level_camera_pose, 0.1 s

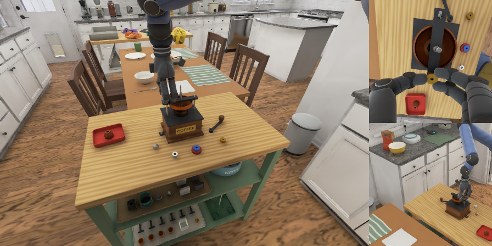R -76 351 602, 0 100 0, 38 0 -93, 11, tips 0 -18 157, 15 16 159, -15 15 159. Base. Head -3 38. Camera 526, 0 62 79, 100 0 0
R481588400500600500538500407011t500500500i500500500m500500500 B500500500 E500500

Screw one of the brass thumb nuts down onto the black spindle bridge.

R481588400500600499494499400000t500515491i500486493m500486493 E501500
